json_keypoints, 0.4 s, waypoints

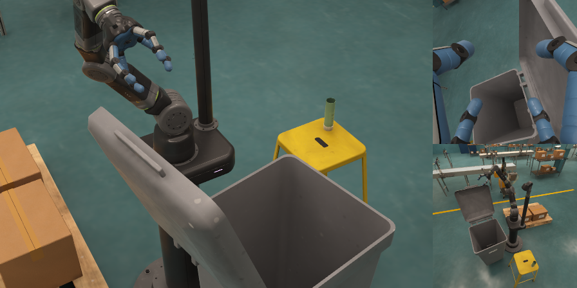R 427 -208 1449, 83 20 -52, -43 -36 -83, 97, tips 0 -57 147, 57 0 147, 0 57 147, -57 0 146. Camera 1562 -626 2183, -70 36 -62, 48 88 -4
{"arm": {"points": [327.6, -231.7, 1511.4, 452.6, -186.7, 1498.0, 402.3, -228.7, 1400.7], "thumb": [0.0, -56.6, 146.8], "index": [56.9, 0.0, 146.8], "middle": [0.4, 56.8, 146.8], "ring": [-57.2, 0.3, 146.5]}}

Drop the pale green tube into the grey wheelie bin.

{"arm": {"points": [333.6, -72.2, 1484.0, 441.8, -5.0, 1443.8, 391.6, -74.7, 1363.7], "thumb": [0.0, -56.7, 147.2], "index": [57.3, 0.0, 146.8], "middle": [0.5, 56.7, 146.8], "ring": [-57.6, 0.7, 146.5]}}
